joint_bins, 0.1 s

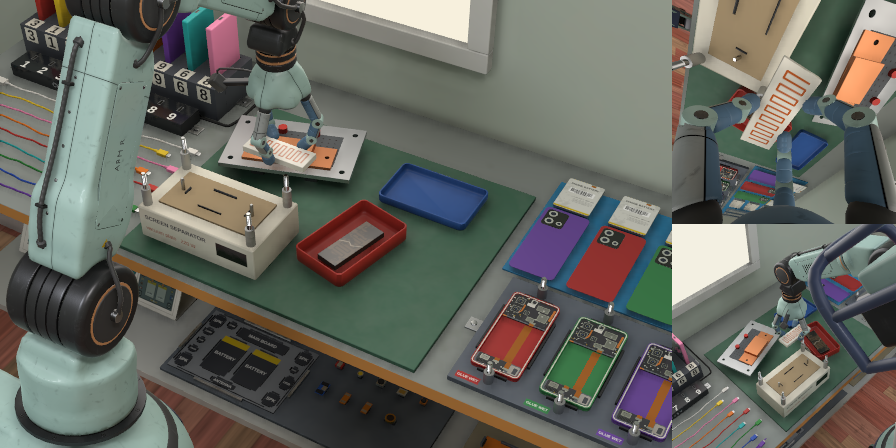R joints -2 13 103 -1 54 2, 445 18 170, 0 0 -100, 100 1 0, 49, tips 0 -37 147, 26 15 146, -26 15 146. Torso joints 236. Base. Camera -679 -787 1222, 63 40 -66, 52 -85 -2

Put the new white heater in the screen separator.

119 122 138 126 124 138 59 128 128 128 128 128 128 128 128 128 128 128 128 128
